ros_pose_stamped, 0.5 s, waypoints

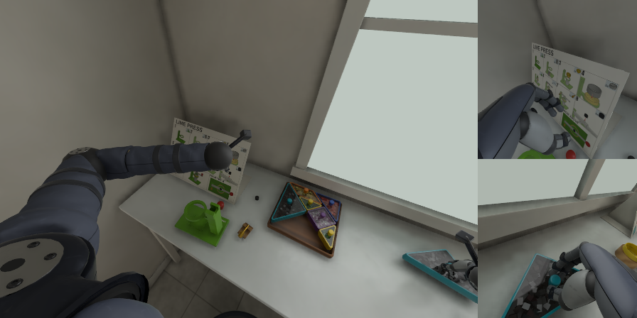R 562 -544 928, 32 9 -94, 42 -91 5, 12, tips 15 32 124, 24 59 125, 6 59 125, -10 41 58, -21 40 52. L 528 265 1119, 30 -11 -95, -49 -87 -5, 34, tips 15 -22 125, 24 -71 126, 6 -71 125, -10 -40 66, -22 -39 60. Base. Camera 127 30 1596, 66 28 -70, 39 -92 0
right_pose: {position: {x: 0.5623, y: -0.5440, z: 0.9282}, orientation: {x: -0.962, y: -0.214, z: -0.169, w: 0.012}}
right_gripper: {position: 0.0122}
right_thumb: {thumb_x: 0.0151, thumb_y: 0.0317, thumb_z: 0.1238}
right_index: {index_x: 0.0238, index_y: 0.0587, index_z: 0.1251}
right_middle: {middle_x: 0.0059, middle_y: 0.0591, middle_z: 0.1252}
right_ring: {ring_x: -0.0095, ring_y: 0.0407, ring_z: 0.0580}
right_little: {little_x: -0.0211, little_y: 0.0398, little_z: 0.0524}
left_pose: {position: {x: 0.5281, y: 0.2648, z: 1.1186}, orientation: {x: 0.953, y: -0.255, z: 0.163, w: 0.015}}
left_gripper: {position: 0.0343}
left_thumb: {thumb_x: 0.0150, thumb_y: -0.0220, thumb_z: 0.1249}
left_index: {index_x: 0.0239, index_y: -0.0713, index_z: 0.1257}
left_middle: {middle_x: 0.0058, middle_y: -0.0714, middle_z: 0.1254}
left_ring: {ring_x: -0.0096, ring_y: -0.0404, ring_z: 0.0660}
left_little: {little_x: -0.0215, little_y: -0.0387, little_z: 0.0598}
base: {forward: 0.0000, left: 0.0000, turn_left: 0.000}

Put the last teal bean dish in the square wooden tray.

right_pose: {position: {x: 0.5597, y: -0.5137, z: 1.0076}, orientation: {x: -0.961, y: -0.217, z: -0.168, w: 0.015}}
right_gripper: {position: 0.0000}
right_thumb: {thumb_x: 0.0171, thumb_y: 0.0497, thumb_z: 0.1179}
right_index: {index_x: 0.0218, index_y: 0.0496, index_z: 0.1221}
right_middle: {middle_x: 0.0052, middle_y: 0.0490, middle_z: 0.1213}
right_ring: {ring_x: -0.0105, ring_y: 0.0417, ring_z: 0.0560}
right_little: {little_x: -0.0211, little_y: 0.0408, little_z: 0.0514}
left_pose: {position: {x: 0.5272, y: 0.2657, z: 1.1189}, orientation: {x: 0.953, y: -0.255, z: 0.163, w: 0.015}}
left_gripper: {position: 0.0345}
left_thumb: {thumb_x: 0.0151, thumb_y: -0.0221, thumb_z: 0.1249}
left_middle: {middle_x: 0.0058, middle_y: -0.0715, middle_z: 0.1253}
left_ring: {ring_x: -0.0097, ring_y: -0.0401, ring_z: 0.0656}
left_little: {little_x: -0.0212, little_y: -0.0388, little_z: 0.0591}
